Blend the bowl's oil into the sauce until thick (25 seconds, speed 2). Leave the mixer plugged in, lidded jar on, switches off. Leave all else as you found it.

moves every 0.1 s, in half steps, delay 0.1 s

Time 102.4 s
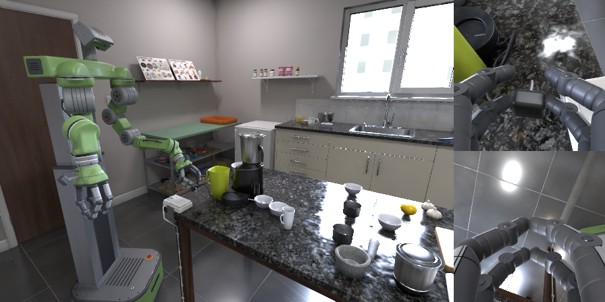C515 R399590412511598483406515531000t518494646i518507646m482507646r482494646e357562483 L453625548553572455425515436029t518522646i518478647m482474648r482526648e349573609

L470474487547534508500m500511496r500488496
L472476487547534508500m500512496
L472480487547534508500r500487496
Re500498500 L472484485547534508500m500513496r500487496e538492466
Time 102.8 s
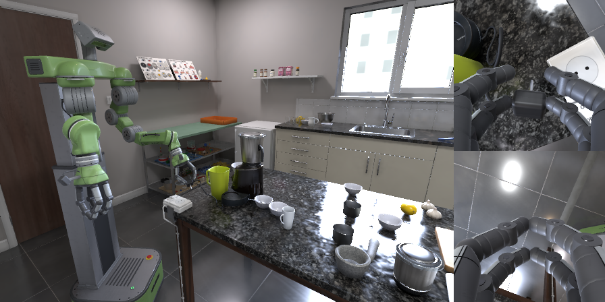C515 R399590412511598483406515531000t518494646i518507646m482507646r482494646e357562483 L446620545539588473411529465029t518522646i518478647m482474647r482526647e356568605

L472486483547534508500m500514496r500486496
L473490481548534506500r500485495
Rr500503498 L475492480548534504500m500515495
L475498478546534504500m500516495r500484495
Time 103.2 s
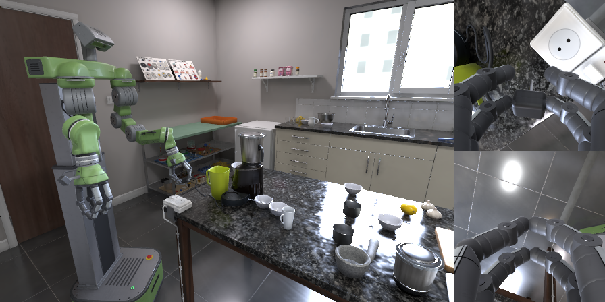C515 R399590412511598483406515531000t518494646i518507646m482507646r482494646e357561483 L440618542531595497405531500029t518522646i518478647m482474647r482526647e363565597

L476502476546534504500r500484495
L474510473546534504500m500517495r500483495
L477516470546534502500
L478524464542534501500m500518494r500482494
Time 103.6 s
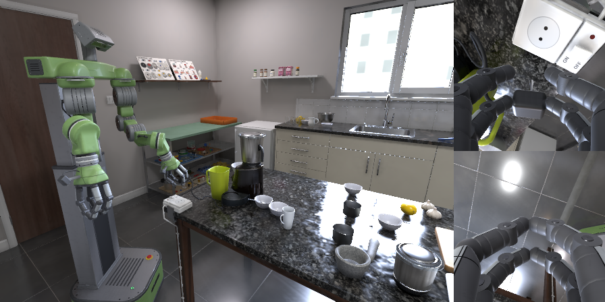C515 R399590412511598483406515531000t518494646i518507646m482507646r482494645e357561483 L435620537532592523409523534029t518522646i518478647m482474647r482525647e368562585

L478534460540534501500
L482542460531528499500m500519494r500481494
L486548465520520499500r500480493
L491548480510512500500m500520494
